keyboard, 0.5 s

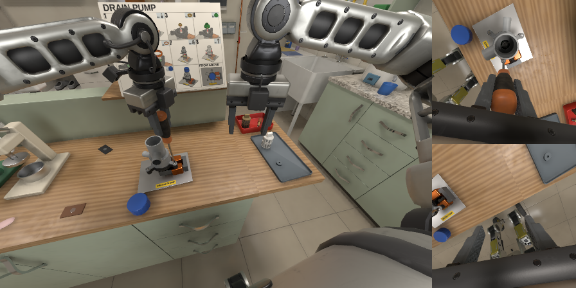R 77 218 279, 0 100 0, 100 0 -7, 68. L -147 242 318, -4 100 2, 38 -1 92, 29. Base. Head -20 44. Camera 470, 0 69 72, 100 0 0

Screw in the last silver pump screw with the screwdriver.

L> d1 w1 e63 x29
